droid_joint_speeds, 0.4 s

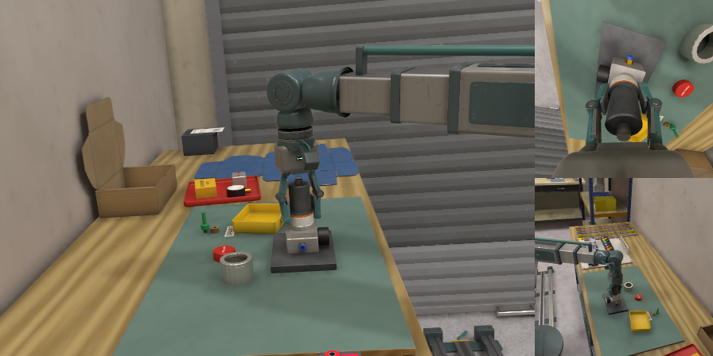R joints 29 92 70 73 0 -92 44, 578 -290 95, 0 0 -100, 95 30 0, 45. Torso joints 668. Camera 557 742 447, 7 -96 -26, -100 -5 -8

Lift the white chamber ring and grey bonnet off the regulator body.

[0.00, 0.05, 0.000, 0.000, 0.00, -0.05, 0.00, 0.64, 0.000]
